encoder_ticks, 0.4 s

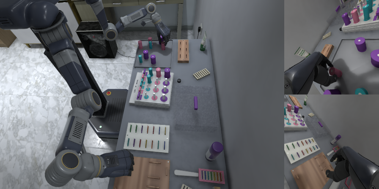R joints 61 60 15 53 26 -112 -83, 372 -632 247, 0 0 -100, 92 40 0, 17, tips 15 24 124, 15 69 126, 6 44 74, -10 40 66, -21 39 60. L joints -4 14 28 87 26 -83 -63, 483 232 62, 0 0 -100, -77 64 0, 14, tips 15 -26 125, 15 -67 126, 6 -43 74, -10 -40 66, -22 -39 60. Torso joints 635. Base. Camera 529 -756 881, -15 55 -82, 99 9 -12
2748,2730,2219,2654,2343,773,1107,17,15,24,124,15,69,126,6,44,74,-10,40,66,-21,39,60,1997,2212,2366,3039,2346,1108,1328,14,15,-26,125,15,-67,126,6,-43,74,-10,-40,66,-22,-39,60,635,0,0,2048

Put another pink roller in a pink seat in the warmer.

2748,2730,2219,2653,2343,774,1106,17,15,24,124,15,69,126,6,44,73,-10,40,66,-21,39,60,1975,2207,2354,3073,2339,1099,1371,0,16,-43,119,17,-50,121,6,-43,71,-10,-40,63,-21,-39,56,635,0,0,2048
